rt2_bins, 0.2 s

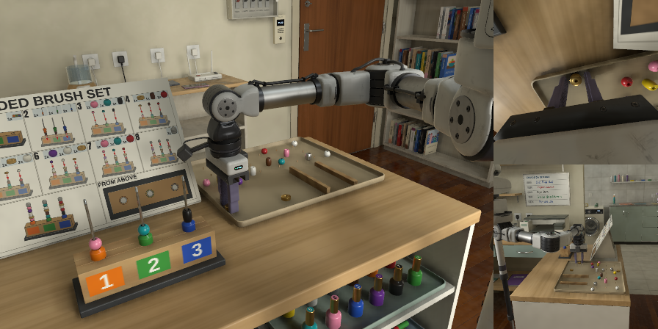R 658 197 19, 1 -2 -100, 100 0 1, 31. Base. Camera -18 516 426, 81 -44 -39, -49 -87 -3

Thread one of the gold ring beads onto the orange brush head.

0 128 128 128 128 128 128 217 128 128 128
